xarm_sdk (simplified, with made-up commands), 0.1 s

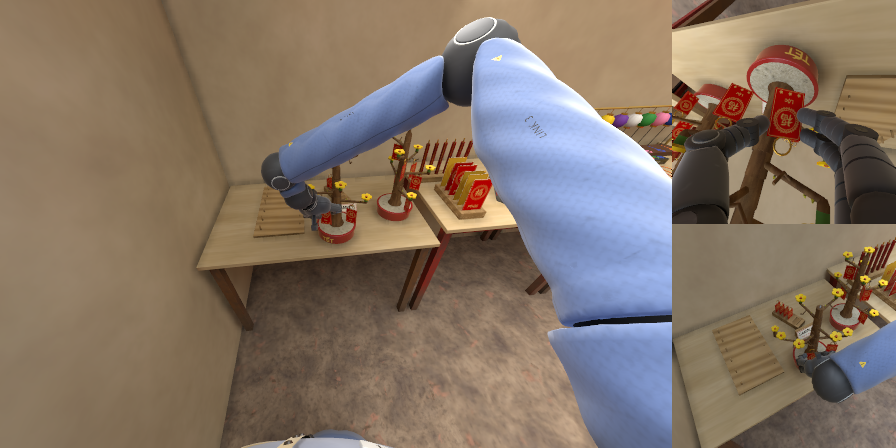R 820 81 181, 66 -19 -73, 9 98 -18, 37, tips 0 -30 176, 15 26 177, -15 32 178. Base. Head 3 41. Camera 141 2 719, 75 4 -66, 5 -100 0
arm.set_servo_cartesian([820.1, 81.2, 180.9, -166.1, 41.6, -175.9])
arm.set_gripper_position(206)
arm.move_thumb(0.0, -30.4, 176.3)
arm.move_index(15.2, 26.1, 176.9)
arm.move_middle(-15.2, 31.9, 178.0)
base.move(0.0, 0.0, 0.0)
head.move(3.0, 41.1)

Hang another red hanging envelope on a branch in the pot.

arm.set_servo_cartesian([838.9, 131.5, 165.1, -171.5, 46.8, -185.2])
arm.set_gripper_position(124)
arm.move_thumb(0.0, -27.0, 175.5)
arm.move_index(15.2, 26.2, 176.8)
arm.move_middle(-15.2, 26.9, 177.0)
base.move(0.0, -0.1, 0.0)
